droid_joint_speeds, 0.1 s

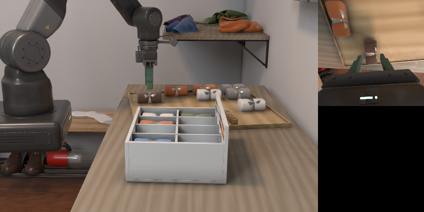R joints -36 36 103 0 41 34, 433 189 77, 0 0 -100, 4 -100 0, 54. Torso joints 425. Base. Camera 363 -1267 419, 7 96 -28, 100 -7 0

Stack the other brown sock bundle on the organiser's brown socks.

[0.03, -0.03, 0.04, 0.00, -0.01, -0.04, 0.51, 0.000, 0.000, 0.000, 0.00]
